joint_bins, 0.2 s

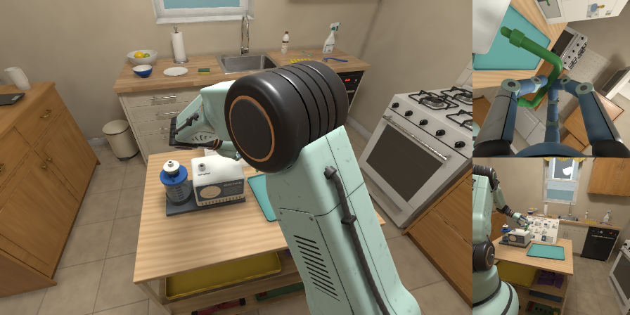R joints -17 28 95 -62 77 132, 528 -63 263, 13 -84 -53, 1 -53 85, 6, tips 0 -16 145, 4 7 143, -6 7 143. Torso joints 305. Base. Camera 48 180 704, 69 -27 -67, -36 -93 0

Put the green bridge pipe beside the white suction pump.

118 128 137 104 128 133 49 128 128 128 128 128 128 128 128 128 128 128 128 128
